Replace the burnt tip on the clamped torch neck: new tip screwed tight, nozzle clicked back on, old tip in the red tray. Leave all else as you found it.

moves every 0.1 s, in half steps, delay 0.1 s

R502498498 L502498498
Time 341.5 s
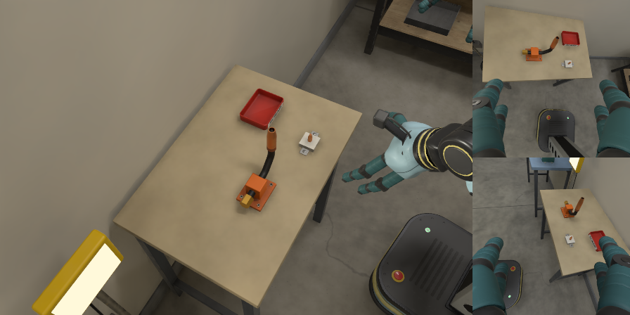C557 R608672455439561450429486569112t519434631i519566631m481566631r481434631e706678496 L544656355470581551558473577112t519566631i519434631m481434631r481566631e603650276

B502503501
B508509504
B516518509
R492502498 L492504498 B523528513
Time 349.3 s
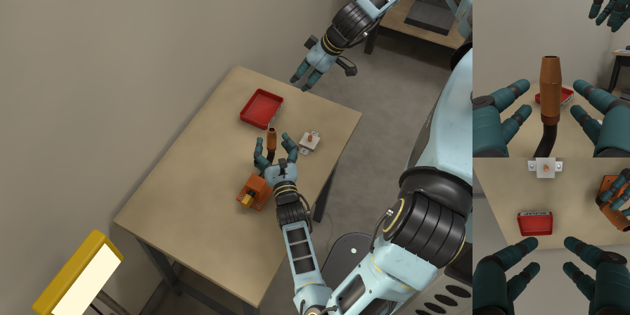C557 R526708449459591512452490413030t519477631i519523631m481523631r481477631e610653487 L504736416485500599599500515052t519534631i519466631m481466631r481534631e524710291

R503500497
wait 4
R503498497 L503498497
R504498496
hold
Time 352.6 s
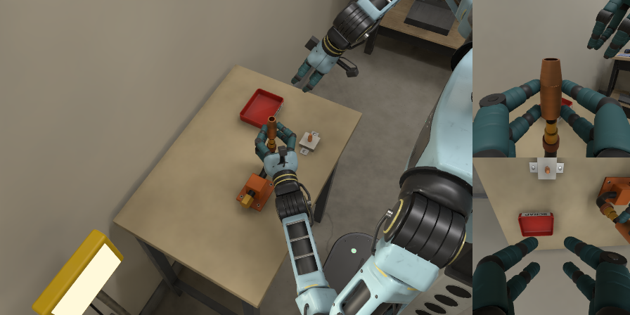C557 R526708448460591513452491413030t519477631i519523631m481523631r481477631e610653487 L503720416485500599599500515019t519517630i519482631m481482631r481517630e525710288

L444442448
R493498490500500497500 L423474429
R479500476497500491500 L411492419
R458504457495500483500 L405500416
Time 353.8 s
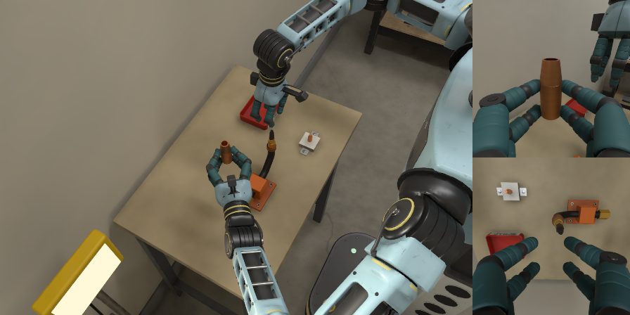C557 R501713423498600501450500413030t519477631i519523631m481523631r481477631e567653467 L475712392485500599599500515019t519517630i519482631m481482631r481517630e508679273

R494520494499500499500
R500508500
Lt500474487i500541472m500541472r500461474
hold
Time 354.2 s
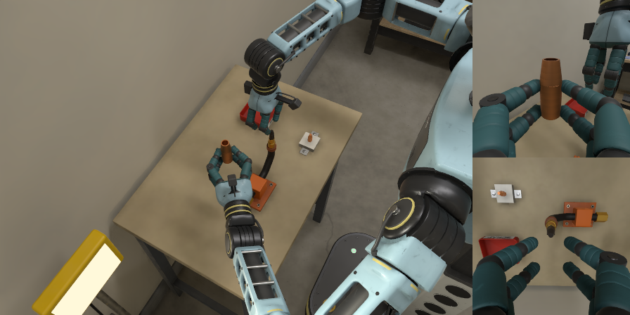C557 R499717421500600500450501413030t519477631i519523631m481523631r481477631e563655463 L475712392485500599599500515019t519517630i519482631m481482631r481517630e508679273

hold
hold
hold
R506498503 L506498503
R504498504
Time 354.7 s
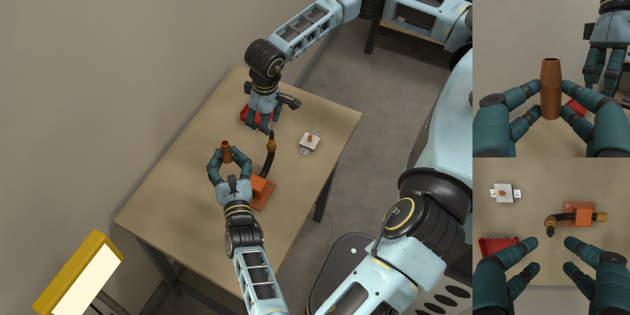C557 R499717421500600500450500413030t519477631i519523631m481523631r481477631e563656463 L475712392485500599599500515019t519517630i519482631m481482631r481517630e508679273

R504498504 L506498503
hold
hold
hold
R503512500500502500500t500503499i500495499m500495499r500505499
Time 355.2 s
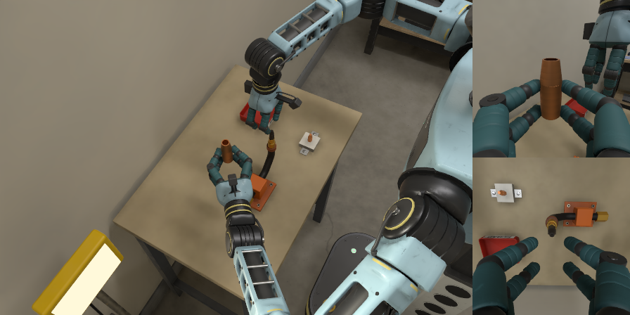C557 R499717421500600500450500413030t519477631i519523631m481523631r481477631e563655463 L475712392485500599599500515019t519517630i519482631m481482631r481517630e508680273

R504526499500506500500t500509497i500486495m500486495r500514495
R504542499500508500500t500504499i500494498m500494498r500506498
R506548500t500510497i500485495m500485495r500515495
R504546501t500497501i500505502m500505502r500494502
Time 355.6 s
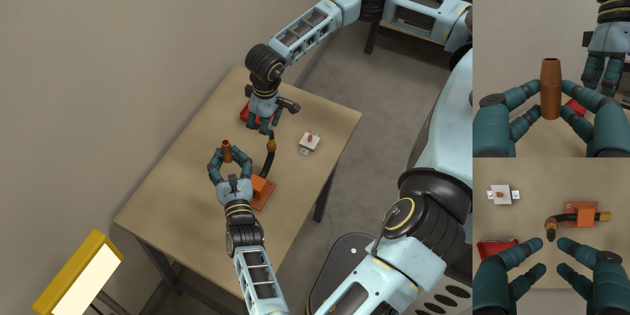C557 R499722421500600500447500415016t519483629i519515629m481515629r481486629e563657463 L475712392485500599599500515019t519517630i519482631m481482631r481517630e508680273

R504538501499502501500t500497502
R504522501i500510503m500509503
R504510501i500506502
Ri500502501r500498501
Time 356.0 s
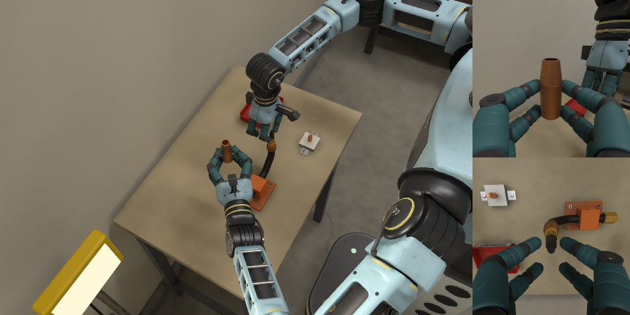C557 R499728421500600500446500416022t519480631i519519631m481518630r481481630e563661462 L475712392485500599599500515019t519517630i519482631m481482631r481517630e508680273

R503500500
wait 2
R503498500500498500500t500506500i500495500m500496500r500505500
R503498500500496500500
R503498500500494500500t500506500i500494500m500496500r500505500
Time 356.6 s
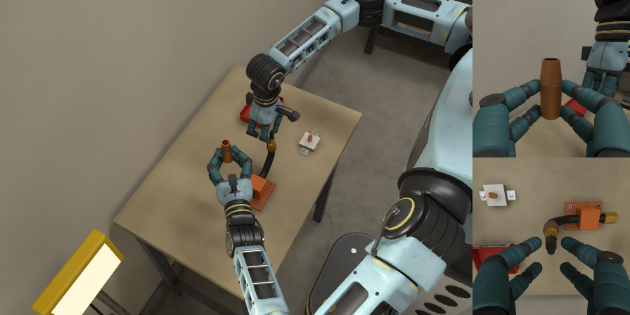C557 R499728421500600500447500415020t519483631i519518631m481518631r481481631e563661462 L475712392485500599599500515019t519517630i519482631m481482631r481517630e508680273

R503500500500494500500t500506500i500494500m500496500r500505500
R503500500500494500500i500494500m500496500r500505500
R503500500500492500500t500501500m500496501r500505500
R501498499500488500500i500500499m500496500r500504500
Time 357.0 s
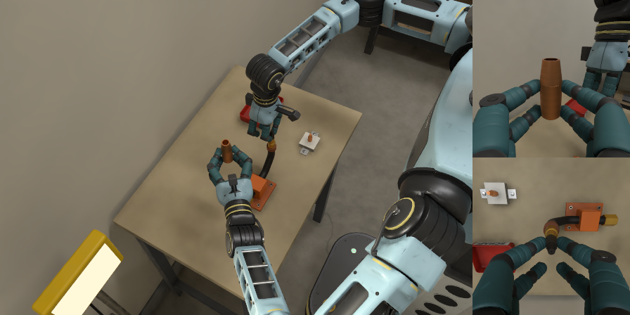C557 R499728421500600500450500413010t519488632i519513632m481514631r481487631e563661462 L475712392485500599599500515019t519517630i519482631m481482631r481517630e508680273

R501500499500484500500t500510495i500486493m500489495r500512494
R501500496500472500500t500519491i500475487m500479488r500522488
R500498494500458500500t500520490i500473485m500478487r500522486
R500498489499436501500t500517492i500474487m500483490r500517490
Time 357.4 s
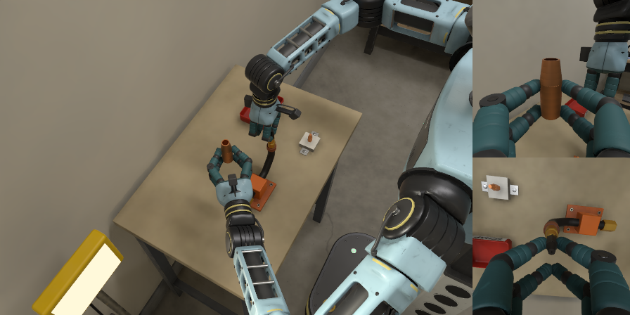C557 R499728420501600500461500408007t519489631i519512631m481506628r481495628e563661462 L475712392485500599599500515019t519517630i519482631m481482631r481517630e508680273

R500498486499416501500i500475487m500484491r500516491
R505498482500392503500
R507498479501376501500
R512498478500364500500
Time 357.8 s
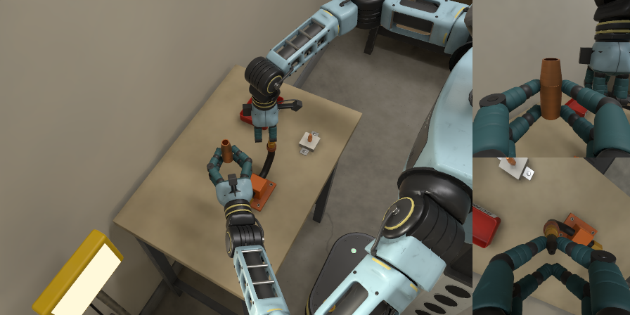C557 R499728418500600500512500401007t519489631i519512631m481506628r481495628e562661461 L475712393485500599599500515019t519517630i519482631m481482631r481517630e508680273

R514498480500360500500
R520498483500360500500
R523498486500360500500 Lt500475487i500541471m500541471
R526498492500360500500
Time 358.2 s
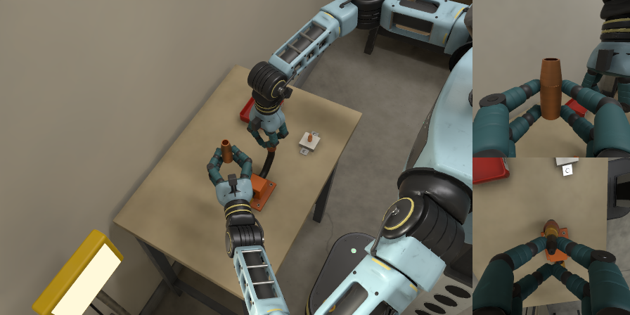C557 R501728415500600500581500442006t519489631i519512631m481506628r481495628e561661460 L475712392485500599599500515019t519517630i519482631m481482631r481517630e508680273

R527498496500360500500
R527498502500360500500
R527498505500360500500e508488511
R524498510500358500500
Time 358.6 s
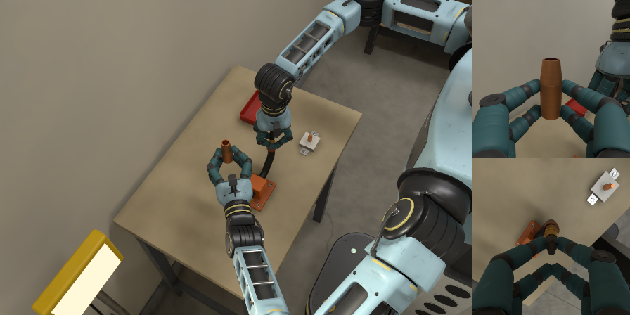C557 R504728414500600500598500522006t519489631i519512631m481506628r481495628e563660462 L475712392485500599599500515019t519517630i519482631m481482631r481517630e508680273

R522498515500360500500
R518498519500360500500
R515498521500360500500
R511498523500358500500
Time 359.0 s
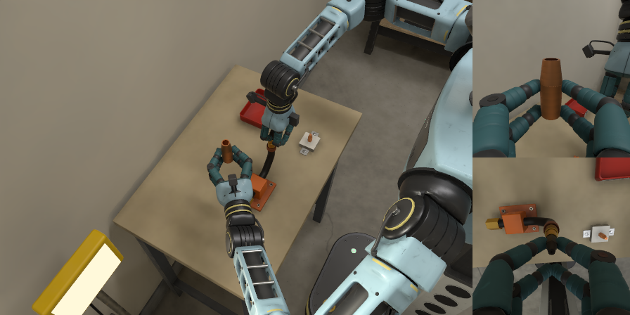C557 R507728416500600500549500587006t519489631i519512631m481506628r481495628e565658464 L475712392485500599599500515019t519517630i519482631m481482631r481517630e508680273

R507498524500358500500
R501498524500360500500
R495498524500360500500
R490498521500360500500
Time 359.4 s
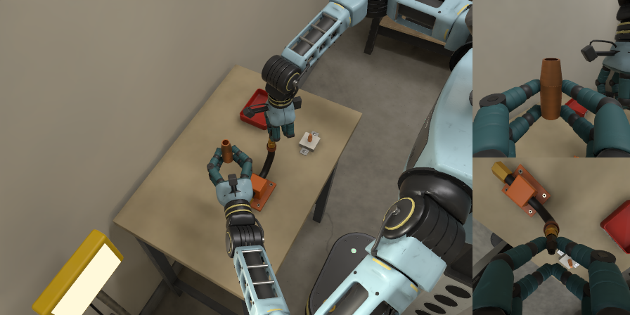C557 R508728420500600500468500595006t519489631i519512631m481506628r481495628e567658467 L475712392485500599599500515019t519517630i519482631m481482631r481517630e508680273

R487498518500360500500
R484498515500358500500
R481498510500358500500
R480498505499358501500
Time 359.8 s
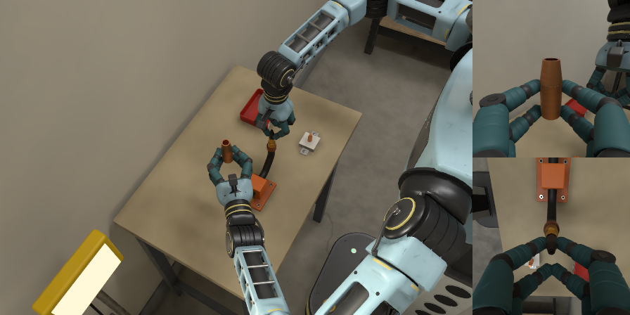C557 R505728423500600500408500539006t519489631i519512631m481506628r481495628e567658467 L475712392485500599599500515019t519517630i519482631m481482631r481517630e508680273

R482498501499368501500
R487498498499406501500
hold
hold
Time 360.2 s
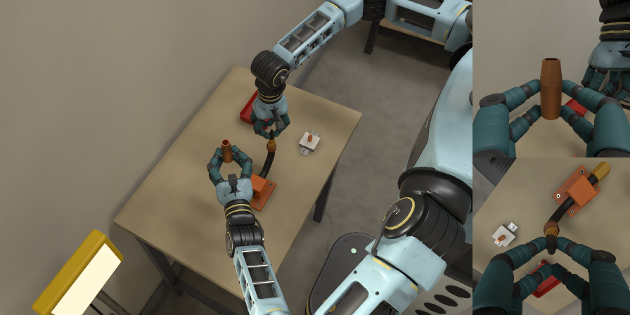C557 R502728423500600500404500471006t519489631i519512631m481506628r481495628e565659465 L475712393485500599599500515019t519517630i519482631m481482631r481517630e508680273

R501498501501496501500
hold
hold
R503498500500504500500t500508497i501487495m500492496r500508496
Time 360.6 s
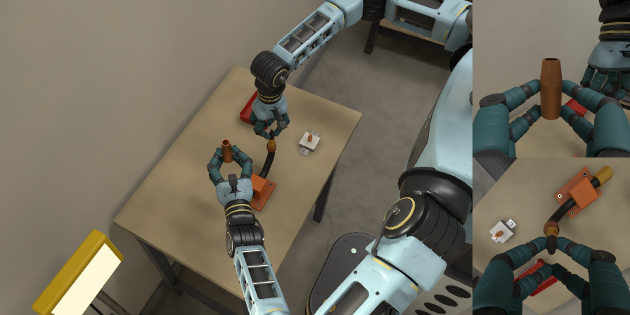C557 R502728423500600500406500467006t519489631i519512631m481506628r481495628e565659465 L475712392485500599599500515019t519517630i519482631m481482631r481517630e508680273

R503498500500506500500t500501500i500501500m500499500r500499500
R504498501500508500500t500498500i500502500m500502500r500498500
R504498501500508500500t500496500i500504500m500504500r500496500
R504498501500512500500t500496500i500504500m500504500r500496500
